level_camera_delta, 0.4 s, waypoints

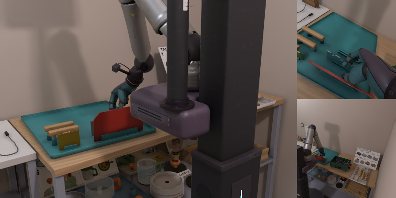R -134 423 1226, -17 95 -26, -60 11 79, 16, tips 16 33 123, 24 64 125, 6 64 125, -10 40 66, -21 39 59. Base. Camera 520, 0 29 96, 100 1 0

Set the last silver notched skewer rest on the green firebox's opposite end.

R513501480501500501516t499485502m500500500r500500500l500500500 B500500500
